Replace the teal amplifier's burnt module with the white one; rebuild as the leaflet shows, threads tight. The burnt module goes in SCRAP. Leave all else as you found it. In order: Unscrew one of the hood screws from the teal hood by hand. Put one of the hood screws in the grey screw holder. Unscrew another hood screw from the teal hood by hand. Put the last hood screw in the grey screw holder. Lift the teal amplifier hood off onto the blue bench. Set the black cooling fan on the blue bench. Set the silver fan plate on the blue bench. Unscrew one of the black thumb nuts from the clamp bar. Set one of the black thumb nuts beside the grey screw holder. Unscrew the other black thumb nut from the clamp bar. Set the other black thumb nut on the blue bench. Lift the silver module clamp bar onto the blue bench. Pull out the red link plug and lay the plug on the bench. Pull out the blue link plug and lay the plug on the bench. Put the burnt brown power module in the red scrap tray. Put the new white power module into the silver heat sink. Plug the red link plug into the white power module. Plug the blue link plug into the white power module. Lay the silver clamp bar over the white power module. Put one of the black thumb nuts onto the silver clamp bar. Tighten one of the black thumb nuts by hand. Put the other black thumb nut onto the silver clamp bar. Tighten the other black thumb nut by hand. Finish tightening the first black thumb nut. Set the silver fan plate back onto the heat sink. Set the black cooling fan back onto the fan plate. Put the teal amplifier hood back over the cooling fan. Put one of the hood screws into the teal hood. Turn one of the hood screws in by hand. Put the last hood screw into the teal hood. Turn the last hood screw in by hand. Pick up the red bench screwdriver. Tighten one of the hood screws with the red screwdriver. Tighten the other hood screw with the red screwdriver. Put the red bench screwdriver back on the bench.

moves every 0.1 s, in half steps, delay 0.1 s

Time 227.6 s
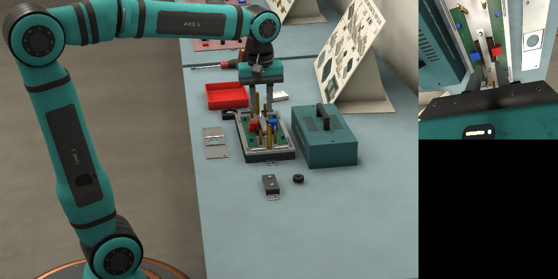C526 R522682653500600500400500493030

R500534500
R498524499
R499512502
R497504501
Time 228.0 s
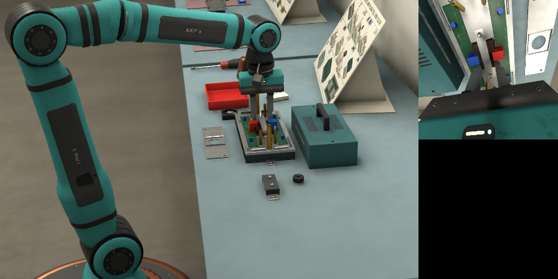C526 R523688654500600500400500493030

hold
hold
R499498497500500500470
hold
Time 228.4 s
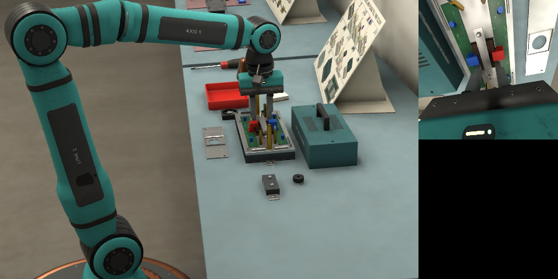C526 R522689654500600500400500493030

hold
hold
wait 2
R498476499
R498454499
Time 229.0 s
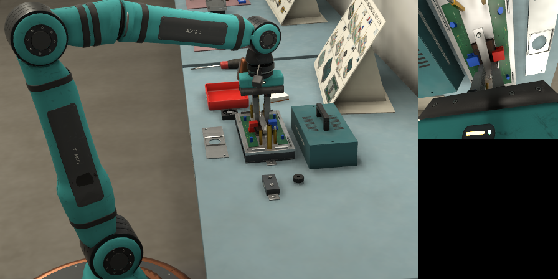C526 R523689654500600500400500493015

R498428499
R495420496
R484436476
R472460450
